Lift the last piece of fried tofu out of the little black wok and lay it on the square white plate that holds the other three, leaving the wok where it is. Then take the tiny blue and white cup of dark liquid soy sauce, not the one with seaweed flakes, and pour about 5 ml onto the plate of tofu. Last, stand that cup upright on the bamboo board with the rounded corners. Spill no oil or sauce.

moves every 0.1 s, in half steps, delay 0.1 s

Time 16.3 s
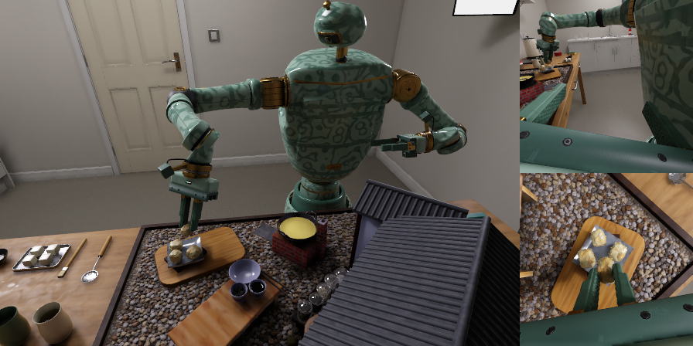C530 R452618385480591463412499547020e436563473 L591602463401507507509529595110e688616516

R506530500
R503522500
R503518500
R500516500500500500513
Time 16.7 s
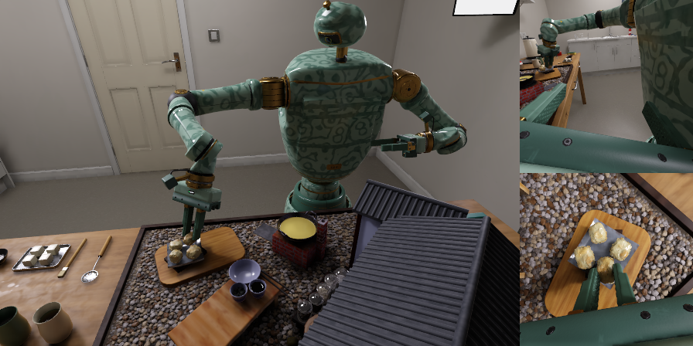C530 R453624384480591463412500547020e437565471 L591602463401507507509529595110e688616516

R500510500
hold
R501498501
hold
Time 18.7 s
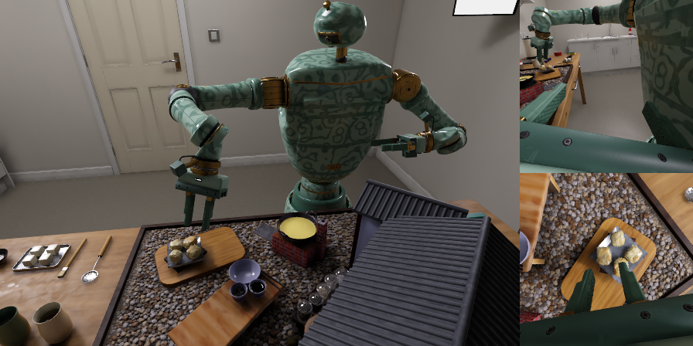C530 R461612379481591464403489523036e441559465 L591602463401507507509529595110e688616516

R555488445514444521500
R555488445514442521500
R555488445514442521500
R555488445512442522503
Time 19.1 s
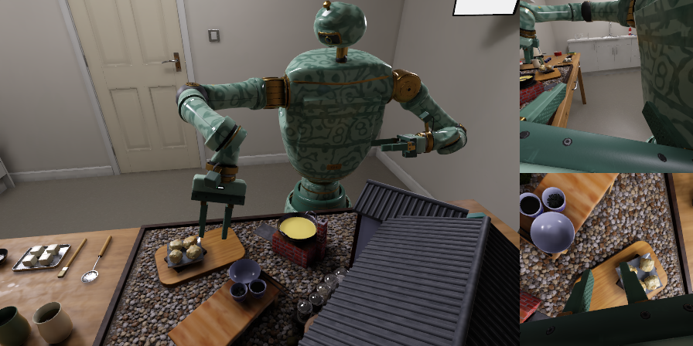C530 R473610367482592465406474480038e452556452 L591602463401507507509529595110e688616516

R555488445512442522500
R555488445514442521500
R555492445512444519500
R557496446511446518500
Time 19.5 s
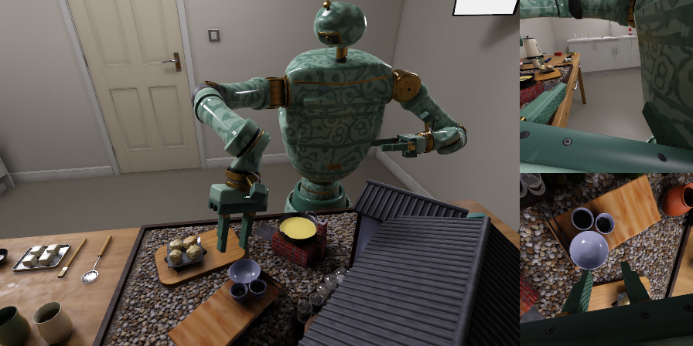C530 R485608355482593467428464441041e467554440 L591602463401507507509529595110e688616516

R553504451509452517500
R546510455508462515500
R534510466505474510500
R523506478503482506500
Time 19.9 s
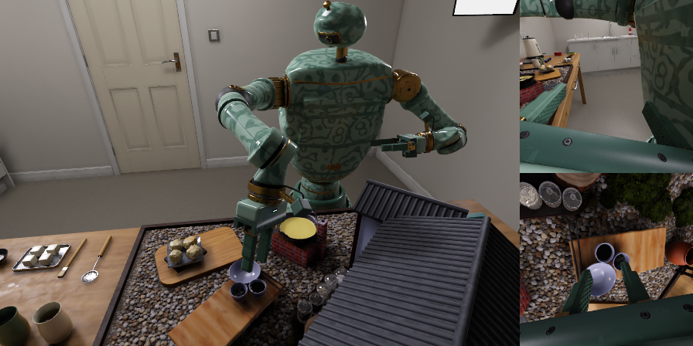C530 R495610346482593468452463421041e483556433 L592602463401507507509529595110e688616516

R509502490
hold
hold
R498512496
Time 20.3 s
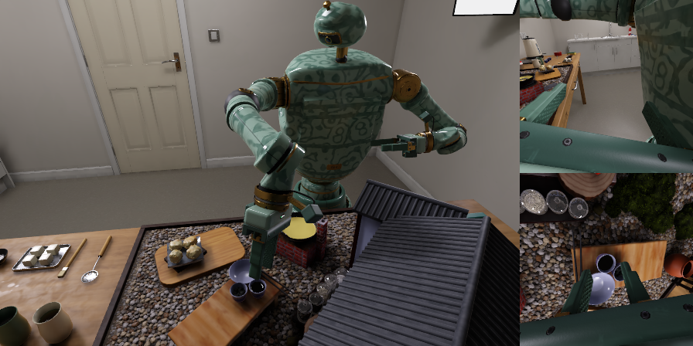C530 R496610344482593467455463419041e486557432 L591602463401507507509529595110e688616516

R497524492
R497528492
R495522493
R494520495
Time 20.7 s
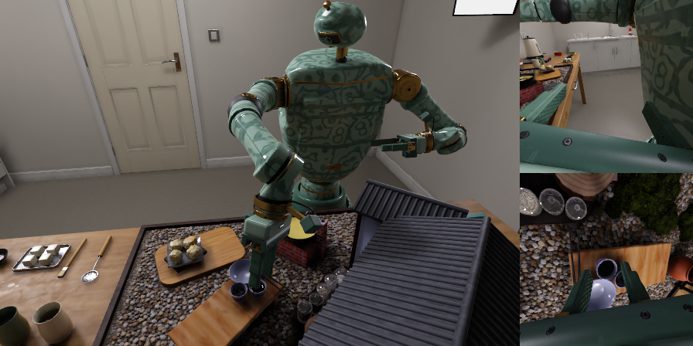C530 R495616342482593468455463419041e488560430 L591602463401507507509529595110e688616516

R495518493
R495518493
R497516494
hold
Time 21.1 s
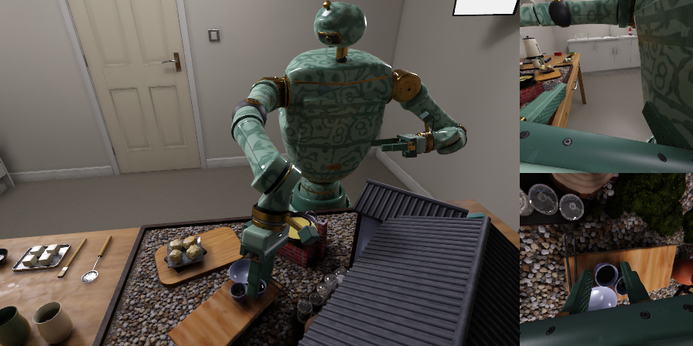C530 R494620341482593467455463419041e491563430 L591602463401507507509529595110e688616516

R500502500
hold
R499500501500500500497
hold
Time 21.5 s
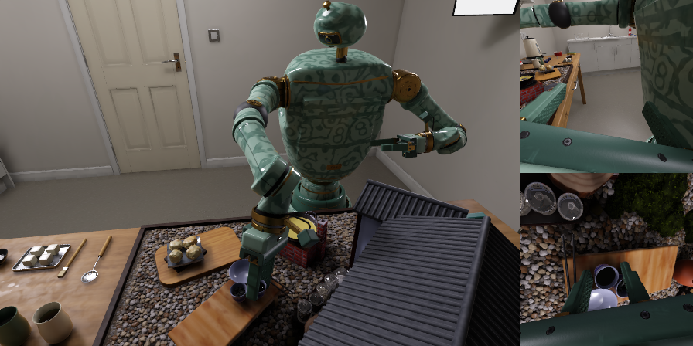C530 R494620341482593467455463419038e491564430 L591602463401507507509529595110e688616516

R500498500500500500497
hold
R501498501500500500497
hold
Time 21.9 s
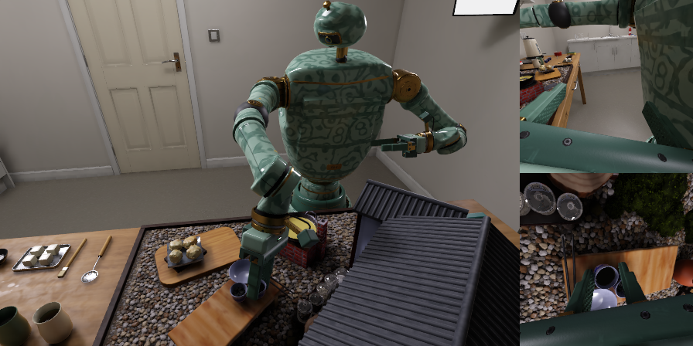C530 R494620340482593467455463419033e491564430 L592602463401507507509529595110e688616516

R499500501500500500497
hold
hold
hold
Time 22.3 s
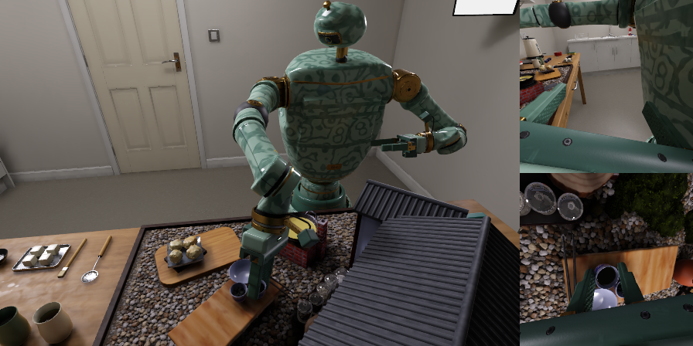C530 R494620341482593467455463419032e491564430 L592602463401507507509529595110e688616516

hold
R500486500
R500474500
R501466501
